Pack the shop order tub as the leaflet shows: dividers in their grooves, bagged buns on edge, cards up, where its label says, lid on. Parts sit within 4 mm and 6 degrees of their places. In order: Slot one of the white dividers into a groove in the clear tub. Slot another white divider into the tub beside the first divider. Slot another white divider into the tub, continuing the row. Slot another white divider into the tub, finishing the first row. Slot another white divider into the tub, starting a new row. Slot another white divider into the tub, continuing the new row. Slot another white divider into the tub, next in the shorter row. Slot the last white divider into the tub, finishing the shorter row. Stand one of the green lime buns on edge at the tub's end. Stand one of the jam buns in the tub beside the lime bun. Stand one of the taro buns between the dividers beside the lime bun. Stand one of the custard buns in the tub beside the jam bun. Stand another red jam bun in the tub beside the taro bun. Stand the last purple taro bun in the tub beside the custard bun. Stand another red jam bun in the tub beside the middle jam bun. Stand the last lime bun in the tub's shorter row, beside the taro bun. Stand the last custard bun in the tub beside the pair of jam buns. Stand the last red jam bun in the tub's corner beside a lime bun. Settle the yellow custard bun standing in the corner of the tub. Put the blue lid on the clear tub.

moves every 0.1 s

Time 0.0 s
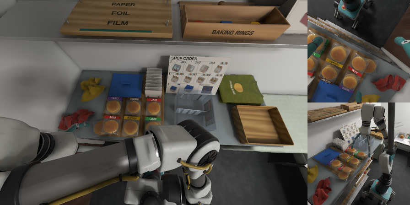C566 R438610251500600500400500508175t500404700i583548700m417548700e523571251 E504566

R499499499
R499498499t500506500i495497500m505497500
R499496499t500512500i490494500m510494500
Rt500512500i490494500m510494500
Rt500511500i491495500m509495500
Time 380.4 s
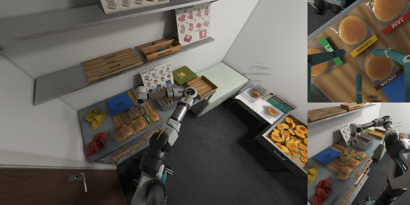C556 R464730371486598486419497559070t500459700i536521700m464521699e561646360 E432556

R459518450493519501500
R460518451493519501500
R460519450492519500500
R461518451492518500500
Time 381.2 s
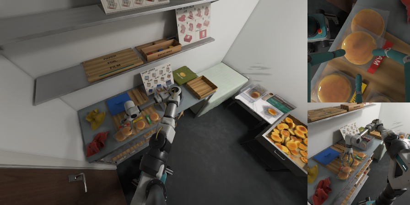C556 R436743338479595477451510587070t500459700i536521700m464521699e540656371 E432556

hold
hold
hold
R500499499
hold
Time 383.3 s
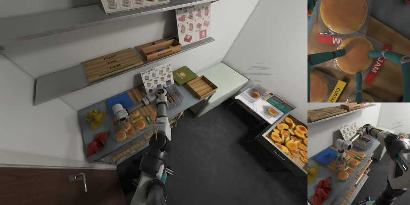C556 R425752350497600496451502587056t500461699i526515698m472517698e516667376 E432556

R491493513505498496500i491495498m510494498
R495484508t500508500i496498500m506496500
R498482503i501500501m503498500
R500486500t500503501m500500501
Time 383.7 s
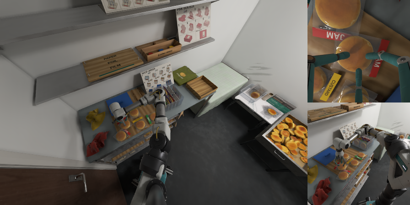C556 R423748354500600500450500587039t500470698i521512698m479512698e512667376 E432556

R501493498501500500500t500493501i511506502m489506502
Rt500488501i514509502m485508502
hold
hold
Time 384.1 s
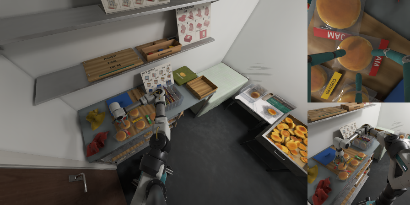C556 R423747353500600500450500587068t500459700i535520700m465520700e512667376 E432556

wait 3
R501499499
hold
hold
R495497508t500495500i505503500m495503500
R490496517t500490500i509505500m491505500
R484496527t500491500
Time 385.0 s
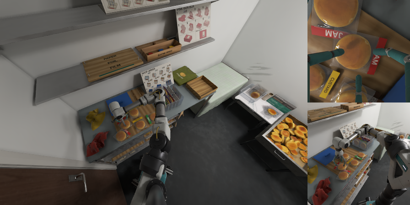C556 R422747356500600500450500587080t500454700i540523700m460523700e511667376 E432556

R482496531
R482496530
R484496526
R490497516
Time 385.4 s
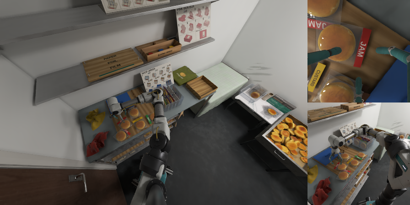C556 R416746366500600500450500587089t500449700i544526700m456525700e507668376 E432556

R496497508
hold
hold
hold
